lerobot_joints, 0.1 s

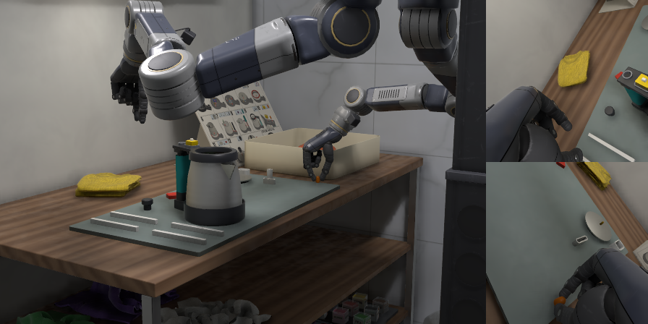R joints 91 53 -91 79 82 -56 -51, 444 -406 29, 0 0 -100, 84 54 0, 0, tips 15 35 124, 16 56 125, 6 44 71, -10 40 63, -21 39 57. L joints 40 74 -67 83 67 -73 4, 590 152 252, -1 1 -100, -84 54 1, 13, tips 15 -27 125, 15 -67 126, 6 -43 74, -10 -41 65, -22 -39 60. Torso joints 674. Base. Camera -445 1311 456, 54 -82 -20, -83 -55 -1
{"right_j1.pos": 90.7, "right_j2.pos": 53.1, "right_j3.pos": -91.3, "right_j4.pos": 79.3, "right_j5.pos": 81.9, "right_j6.pos": -56.5, "right_j7.pos": -51.4, "right_grip.pos": 0, "right_thumb_x.pos": 15.1, "right_thumb_y.pos": 35.1, "right_thumb_z.pos": 123.7, "right_index_x.pos": 16.5, "right_index_y.pos": 56.2, "right_index_z.pos": 125.0, "right_middle_x.pos": 6.4, "right_middle_y.pos": 43.7, "right_middle_z.pos": 71.2, "right_ring_x.pos": -9.7, "right_ring_y.pos": 40.1, "right_ring_z.pos": 62.7, "right_little_x.pos": -20.7, "right_little_y.pos": 39.1, "right_little_z.pos": 56.6, "left_j1.pos": 40.0, "left_j2.pos": 73.8, "left_j3.pos": -67.1, "left_j4.pos": 83.4, "left_j5.pos": 67.5, "left_j6.pos": -73.3, "left_j7.pos": 3.9, "left_grip.pos": 14, "left_thumb_x.pos": 14.9, "left_thumb_y.pos": -26.6, "left_thumb_z.pos": 124.8, "left_index_x.pos": 15.3, "left_index_y.pos": -66.9, "left_index_z.pos": 125.7, "left_middle_x.pos": 5.9, "left_middle_y.pos": -42.9, "left_middle_z.pos": 73.6, "left_ring_x.pos": -9.9, "left_ring_y.pos": -40.6, "left_ring_z.pos": 65.4, "left_little_x.pos": -21.6, "left_little_y.pos": -38.8, "left_little_z.pos": 59.8, "t1.pos": 674.3, "forward.pos": 0.0, "left.pos": 0.0, "turn_left.pos": 0.0}

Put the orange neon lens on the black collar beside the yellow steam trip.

{"right_j1.pos": 89.7, "right_j2.pos": 54.6, "right_j3.pos": -91.8, "right_j4.pos": 82.2, "right_j5.pos": 81.0, "right_j6.pos": -56.2, "right_j7.pos": -46.8, "right_grip.pos": 0, "right_thumb_x.pos": 15.9, "right_thumb_y.pos": 45.4, "right_thumb_z.pos": 121.0, "right_index_x.pos": 17.8, "right_index_y.pos": 47.4, "right_index_z.pos": 122.1, "right_middle_x.pos": 6.4, "right_middle_y.pos": 43.7, "right_middle_z.pos": 68.9, "right_ring_x.pos": -9.7, "right_ring_y.pos": 40.1, "right_ring_z.pos": 60.4, "right_little_x.pos": -19.8, "right_little_y.pos": 39.1, "right_little_z.pos": 54.3, "left_j1.pos": 40.0, "left_j2.pos": 73.6, "left_j3.pos": -67.2, "left_j4.pos": 83.3, "left_j5.pos": 67.4, "left_j6.pos": -73.1, "left_j7.pos": 3.8, "left_grip.pos": 14, "left_thumb_x.pos": 15.5, "left_thumb_y.pos": -26.2, "left_thumb_z.pos": 124.1, "left_index_x.pos": 15.2, "left_index_y.pos": -66.6, "left_index_z.pos": 125.6, "left_middle_x.pos": 5.8, "left_middle_y.pos": -43.1, "left_middle_z.pos": 73.8, "left_ring_x.pos": -9.9, "left_ring_y.pos": -40.6, "left_ring_z.pos": 65.3, "left_little_x.pos": -21.4, "left_little_y.pos": -38.8, "left_little_z.pos": 59.8, "t1.pos": 675.8, "forward.pos": 0.0, "left.pos": 0.1, "turn_left.pos": 0.0}
